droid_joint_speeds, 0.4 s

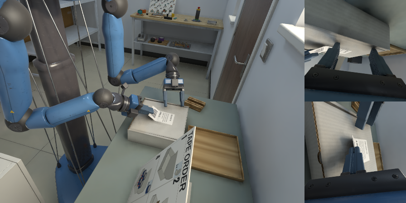R joints -41 -19 131 13 -52 95, 371 89 92, 54 70 -48, 53 17 83, 0. L joints 26 -7 129 46 -104 -60, 431 211 85, 44 -57 -70, 80 60 2, 70. Torso joints 655. Base. Camera 688 -463 607, -40 71 -59, 84 53 7

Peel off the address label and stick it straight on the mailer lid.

[0.00, 0.03, -0.01, 0.00, -0.08, 0.04, 1.00, 0.00, 0.00, -0.01, 0.00, 0.00, -0.01, 0.25, -0.001, 0.000, 0.000, 0.000]
